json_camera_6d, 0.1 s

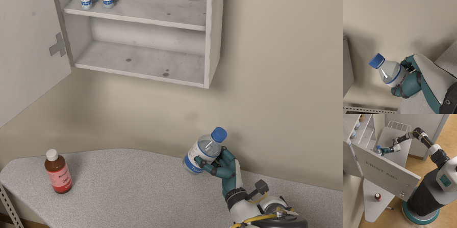R 92 107 1104, -81 -53 23, 50 -43 76, 58, tips 15 11 124, 20 84 125, 3 84 125, -13 84 122, -28 81 109. Camera 1860, -3 -73 -68
{"arm": {"position": [0.092, 0.107, 1.104], "rotation": [0.304, -0.729, -0.613, 0.497, -0.427, 0.755], "gripper": 0.058, "thumb": [0.015, 0.011, 0.124], "index": [0.020, 0.084, 0.125], "middle": [0.003, 0.084, 0.125], "ring": [-0.013, 0.084, 0.122], "little": [-0.028, 0.081, 0.109]}}

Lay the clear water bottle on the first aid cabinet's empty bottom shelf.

{"arm": {"position": [0.083, 0.095, 1.089], "rotation": [0.476, -0.664, -0.576, 0.445, -0.383, 0.809], "gripper": 0.044, "thumb": [0.016, 0.038, 0.120], "index": [0.020, 0.069, 0.124], "middle": [0.004, 0.076, 0.124], "ring": [-0.013, 0.080, 0.122], "little": [-0.027, 0.081, 0.109]}}
